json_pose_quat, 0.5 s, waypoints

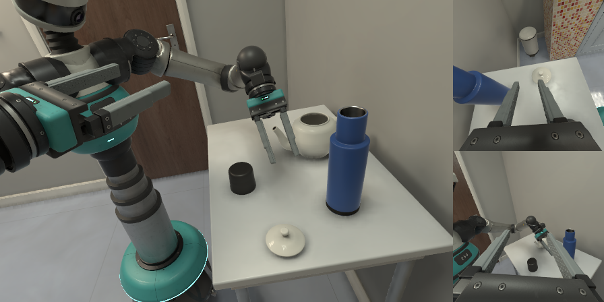R 421 -73 415, -19 98 -7, 96 16 -24, 80. L 497 160 172, 57 -40 -72, -69 -70 -16, 40. Camera 752 -246 512, -61 58 -55, 75 64 -16
{"right": {"position": [0.421, -0.073, 0.415], "rotation": [0.574, -0.531, -0.503, -0.368], "gripper": 0.080}, "left": {"position": [0.497, 0.160, 0.172], "rotation": [0.070, 0.846, -0.380, 0.367], "gripper": 0.040}}

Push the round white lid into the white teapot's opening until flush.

{"left": {"position": [0.525, 0.104, 0.078], "rotation": [0.127, 0.857, -0.423, 0.266]}}
